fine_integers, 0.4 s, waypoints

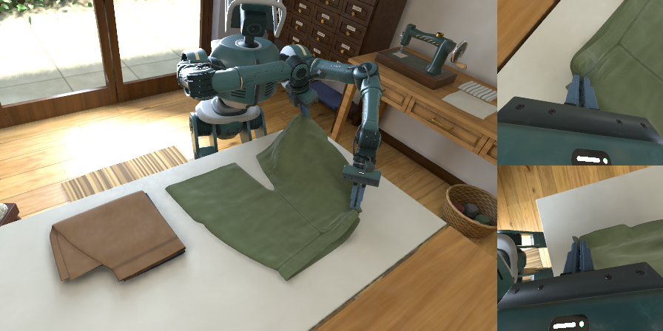R 322 122 1000, -10 44 -89, 97 25 1, 4. L 674 145 871, 47 -25 -85, -69 -70 -17, 6. Base. Camera 1237 -540 1639, -68 35 -64, 36 92 12
32171,12209,99962,-16835,-21781,-4120,388,67428,14546,87071,27290,-11977,8498,605,0,0,0

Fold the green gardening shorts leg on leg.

33632,7207,103782,-16320,-21200,-4708,88,67650,13676,88718,27804,-12479,8429,721,-11,-8,0
